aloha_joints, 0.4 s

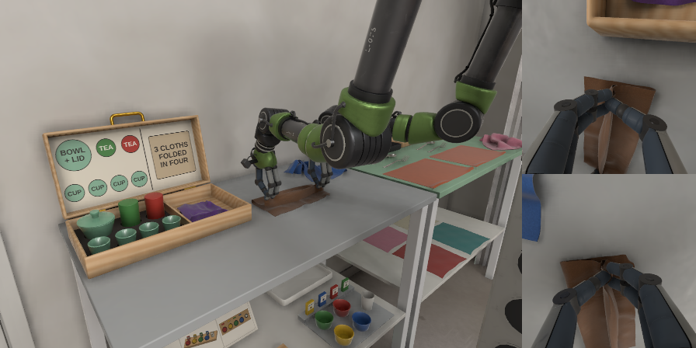R joints -16 6 86 -11 -60 -160, 536 -110 885, -11 0 -99, -99 3 11, 0, tips 0 -7 146, 12 5 147, -12 5 146. L joints -14 10 84 -8 -65 -164, 546 112 898, -18 0 -98, 98 0 -18, 0, tips 0 3 142, 12 -4 145, -12 -5 145. Torso joints 768. Base. Camera -192 709 1290, 75 -58 -32, -61 -79 -1
[-0.247, 0.177, 1.458, -0.139, -1.131, -2.865, 0.00, 0.000, 0.003, 0.142, 0.012, -0.004, 0.145, -0.012, -0.005, 0.145, -0.271, 0.113, 1.494, -0.196, -1.046, -2.796, 0.00, 0.000, -0.007, 0.146, 0.012, 0.005, 0.147, -0.012, 0.005, 0.146, 0.768, 0.000, 0.000, 0.000]

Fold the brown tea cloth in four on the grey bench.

[-0.217, 0.334, 1.288, -0.062, -1.349, -2.915, 0.00, 0.000, -0.010, 0.134, 0.012, 0.008, 0.139, -0.012, 0.008, 0.139, -0.255, 0.186, 1.446, -0.148, -1.184, -2.839, 0.00, 0.000, 0.017, 0.132, 0.012, -0.013, 0.137, -0.012, -0.013, 0.137, 0.768, 0.000, 0.000, 0.000]
